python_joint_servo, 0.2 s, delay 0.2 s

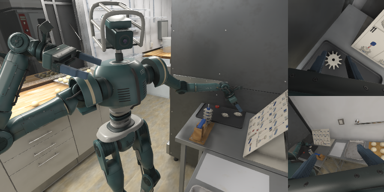R joints 43 78 42 134 -52 87 31, 230 -243 553, 67 64 -37, 67 -74 -9, 110. L joints -2 53 31 62 -129 56 -7, 383 760 60, 51 33 -80, 57 -82 2, 50. Torso joints 488. Base. Camera 721 -463 677, -68 60 -41, 68 73 -5
right.servo_j([0.745, 1.354, 0.740, 2.344, -0.911, 1.519, 0.547])
right.gripper.move(0.110)
left.servo_j([-0.043, 0.931, 0.543, 1.075, -2.253, 0.975, -0.127])
left.gripper.move(0.050)
torso.move(0.488)
base.move(0.000, 0.000, 0.000)

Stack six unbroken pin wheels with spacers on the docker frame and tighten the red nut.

right.servo_j([0.745, 1.355, 0.739, 2.344, -0.911, 1.519, 0.547])
left.servo_j([-0.038, 0.926, 0.535, 1.066, -2.259, 0.956, -0.131])
